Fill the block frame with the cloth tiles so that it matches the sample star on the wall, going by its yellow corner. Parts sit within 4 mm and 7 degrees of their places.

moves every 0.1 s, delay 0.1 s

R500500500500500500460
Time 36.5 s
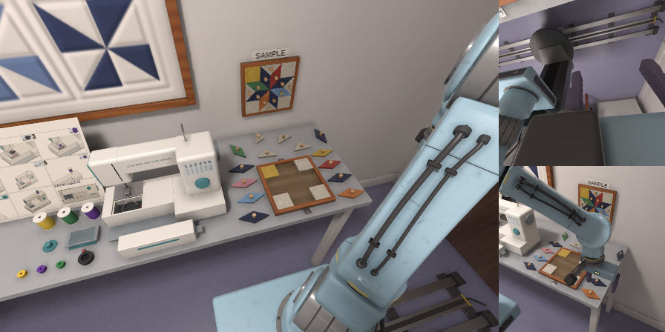C548 R612617350500600500597500525072e563525300

R500500503500500500460
R499500507500501500460
R497501516501502500463
R494502525502502501500
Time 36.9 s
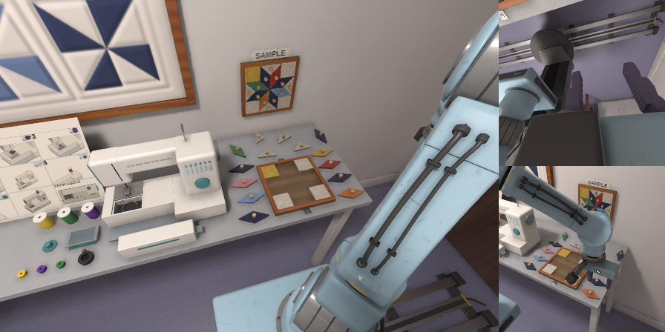C548 R612617354500600501597500524038e564526302

R491503536502503501500
R487505545502504500500
R483507551503504500500
R480509554503505501500
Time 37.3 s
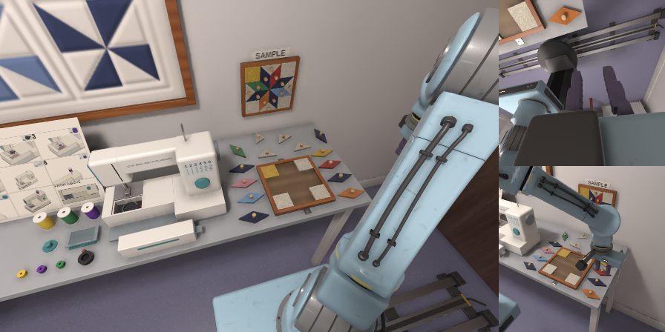C548 R608619369500600503598500520027e565529308

R476510554503505501500
R473512553503505500500
R471513550504505500500
R469515550504504501500
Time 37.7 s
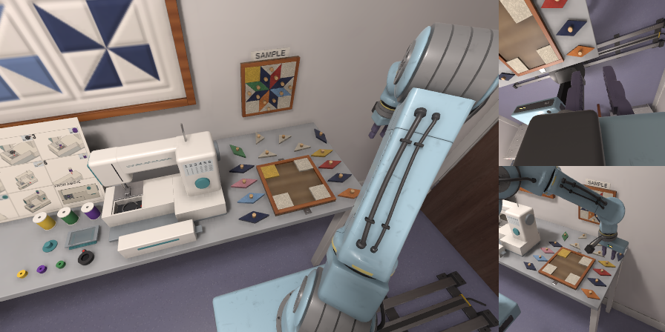C548 R596624395499600508599500511027e563538325

R467516546503504501500
R466516544503504500500
R463518543503504500500
R463520540503504500500
